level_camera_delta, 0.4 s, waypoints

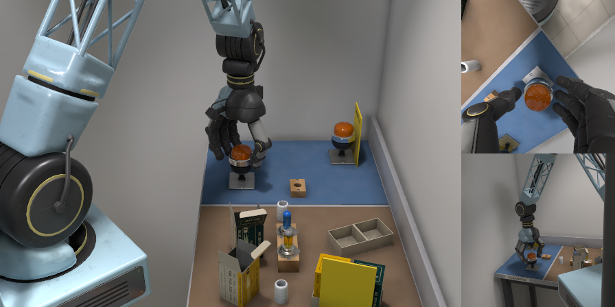R 10 725 1214, 0 100 -1, -69 0 73, 64, tips 0 -45 176, 30 42 178, 0 43 178, -30 42 178. Camera 803, -1 51 86, 100 2 0

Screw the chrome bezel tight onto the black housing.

R499500500500398501499t500500500i500500500m500500500
